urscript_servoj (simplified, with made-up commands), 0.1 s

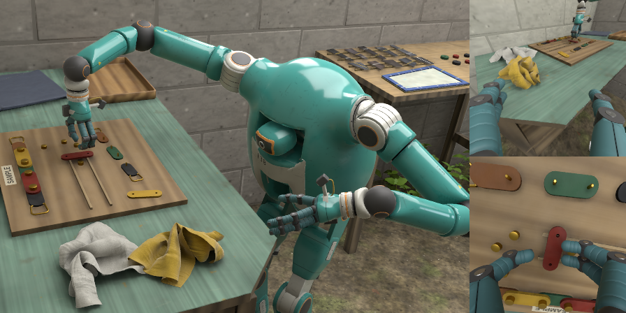R joints 97 91 -81 88 -77 83 117, 503 -450 53, 1 1 -100, 14 99 1, 37, tips 0 -28 130, 12 27 131, -12 27 131. L joints 5 62 18 134 -74 47 -130, 400 204 104, 47 -82 -33, -88 -47 -8, 126, tips 0 75 145, 12 -74 147, -12 -74 147. Torso joints 436. Base. Camera 1355 812 850, -69 -55 -48, -66 75 9
right: servoj([1.6972, 1.5852, -1.4063, 1.5315, -1.3458, 1.4485, 2.0334])
right: rq_move(179)
right: set_thumb([0.000, -0.028, 0.130])
right: set_index([0.012, 0.027, 0.131])
right: set_middle([-0.012, 0.027, 0.131])
left: servoj([0.0882, 1.0887, 0.3151, 2.3374, -1.2935, 0.8178, -2.2630])
left: rq_move(0)
left: set_thumb([0.000, 0.075, 0.145])
left: set_index([0.012, -0.074, 0.147])
left: set_middle([-0.012, -0.074, 0.147])
set_torso([0.436])
set_base([0.000, 0.000, 0.0000])

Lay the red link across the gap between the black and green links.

right: servoj([1.7028, 1.5291, -1.4062, 1.4779, -1.3560, 1.4507, 2.2491])
left: servoj([0.0873, 1.0883, 0.3157, 2.3385, -1.2934, 0.8176, -2.2631])
set_base([0.000, 0.000, -0.0002])
